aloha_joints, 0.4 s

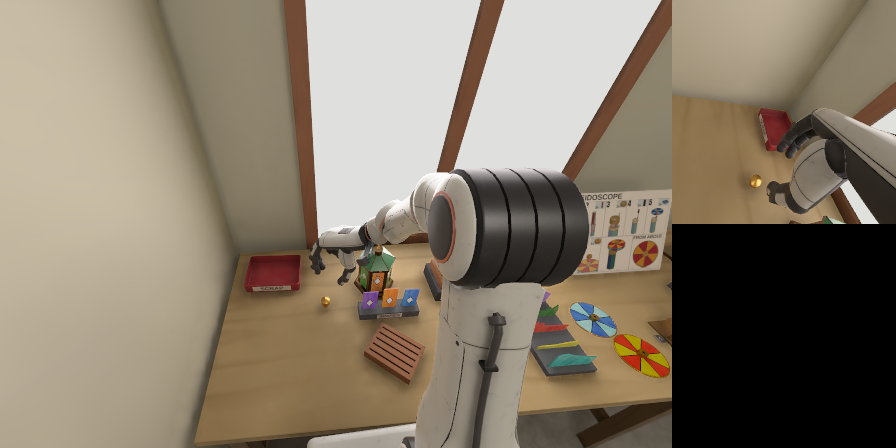R joints 7 16 118 50 50 -115, 580 98 158, -2 14 -99, 65 75 9, 55, tips 21 28 176, 34 105 178, 9 105 178, -14 58 92, -31 56 83. Torso joints 522. Base. Camera 26 147 819, 76 -9 -64, -12 -99 0
[0.117, 0.284, 2.063, 0.872, 0.872, -2.002, 0.41, 0.021, 0.028, 0.176, 0.034, 0.105, 0.178, 0.009, 0.105, 0.178, -0.014, 0.058, 0.092, -0.031, 0.056, 0.083, 0.522, 0.000, 0.000, 0.000]

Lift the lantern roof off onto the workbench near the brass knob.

[0.122, 0.265, 2.073, 0.886, 0.863, -1.973, 0.41, 0.021, 0.028, 0.176, 0.033, 0.105, 0.179, 0.009, 0.105, 0.178, -0.014, 0.057, 0.094, -0.030, 0.055, 0.084, 0.522, 0.000, 0.000, 0.000]
